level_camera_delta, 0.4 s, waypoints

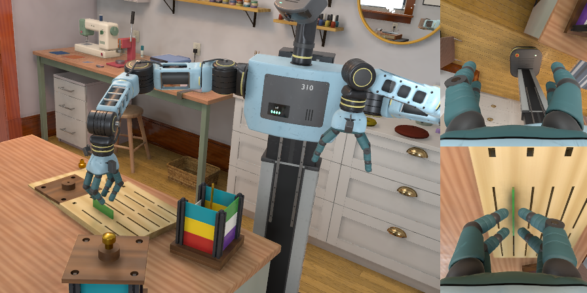R -281 638 1179, 0 100 0, 68 0 74, 14, tips 19 -15 130, 19 15 131, -19 15 131, -19 -15 131. L 347 435 1089, 0 100 0, -96 0 29, 112, tips 19 66 131, 19 -66 131, -19 -66 131, -19 66 131. Base. Camera 712, 3 36 93, 100 -8 0

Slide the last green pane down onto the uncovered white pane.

R499527500500501500493t500503500i500495500m500496500r500504500 L500500500500500500500 B500500500
